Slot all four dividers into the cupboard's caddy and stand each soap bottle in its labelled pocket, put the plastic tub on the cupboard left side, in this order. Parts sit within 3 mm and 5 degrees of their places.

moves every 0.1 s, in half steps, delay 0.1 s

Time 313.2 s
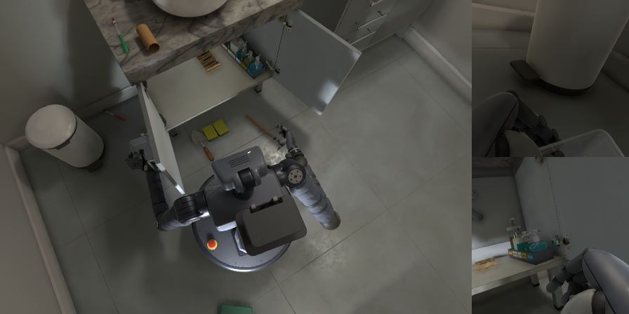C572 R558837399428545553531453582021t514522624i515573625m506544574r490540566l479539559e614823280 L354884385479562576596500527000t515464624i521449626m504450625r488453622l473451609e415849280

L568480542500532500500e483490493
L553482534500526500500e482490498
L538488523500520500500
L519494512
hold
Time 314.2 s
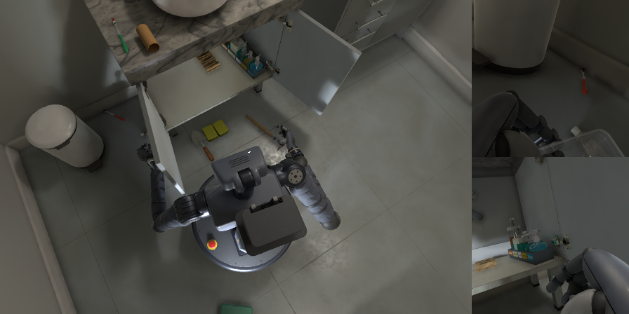C572 R558837399428545553531453582021t514522624i515573625m506544574r490540566l479539559e614823280 L372880396501562579600499499000t515464624i521449626m504450625r488453622l473451609e411847279

B500500513
B500500523
R498500500 L498500498 B500500533
B500500542
B500500549
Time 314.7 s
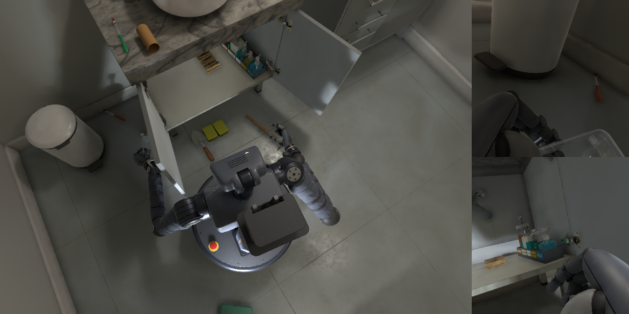C572 R551837402425545549526453584021t514522624i515573625m506544574r490540566l479539559e615823286 L365880387496562579600499505000t515464624i521449626m504450625r488453622l473451609e412846272

B500500556
L500500498t501489497i500506498m500501499r500501499 B500500563
R498500500 L500500498500498500500 B500500568
B500500572
B500500576
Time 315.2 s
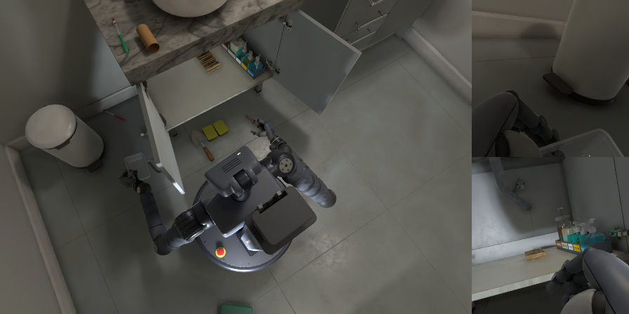C572 R525837407416545531507453588021t514522624i515573625m506544574r490540566l479539559e613824308 L347880351479562576596499527000t516464624i522449626m504450624r488452622l473451609e418847250

B500500579
L500500498 B500500581
B500500581
B500500580
B500500577
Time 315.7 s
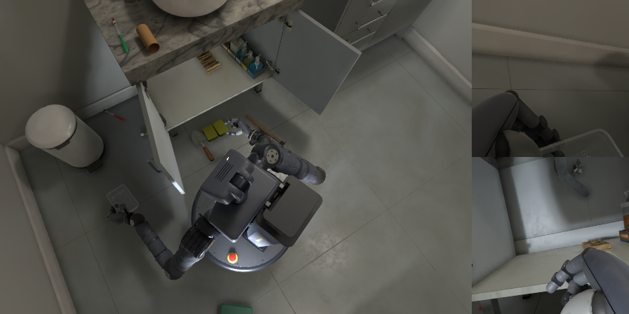C572 R486837404411545502478453585021t514522624i515573625m506544574r490540566l479539559e599824342 L336880293455562565582499558000t516464624i522449626m504450624r488452622l473451609e438847218

B500500574
B500500570
B500500565
L498500502 B500500558
B500500551
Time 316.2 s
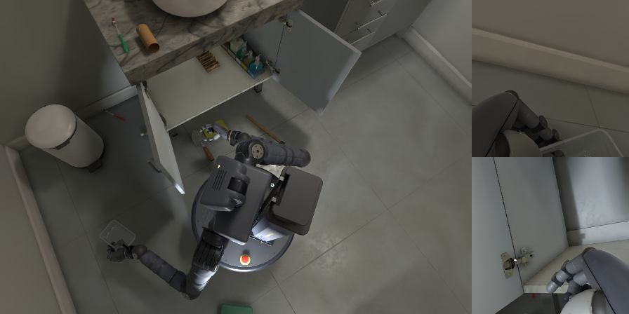C572 R456837392414545478456453576021t514522624i515573625m506544574r490540566l479539559e583824362 L341880245439562550564499577000t516464624i522449626m504450624r488452622l473451609e459847201

R500500502 B500500544
B500500535
L500498502 B500500526
R502500500 B500500517
L498500504
